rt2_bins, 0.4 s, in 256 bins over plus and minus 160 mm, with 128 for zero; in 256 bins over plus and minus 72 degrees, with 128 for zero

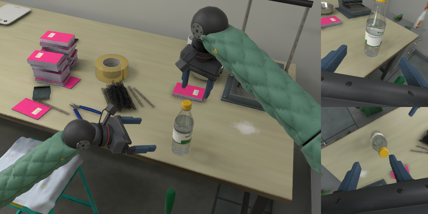R 857 -90 304, 12 6 -99, 20 98 8, 60. L 793 38 133, 65 -68 -33, -73 -68 -7, 110. Camera 101 -204 854, 74 21 -64, 32 -95 6

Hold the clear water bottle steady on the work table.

0 151 145 102 123 138 117 116 156 99 108 120 128 130 0
